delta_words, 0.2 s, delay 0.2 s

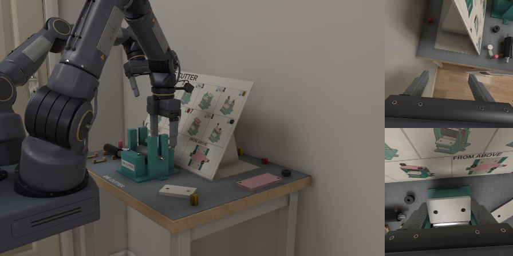R -82 327 1239, 0 100 0, 62 0 -79, 85. L -170 248 1616, 29 90 -31, -73 0 -68, 79. Base. Camera 422, 0 23 97, 100 -1 0

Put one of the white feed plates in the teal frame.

R right 1 down 9 away 1 close 10 L right 0 B500500500
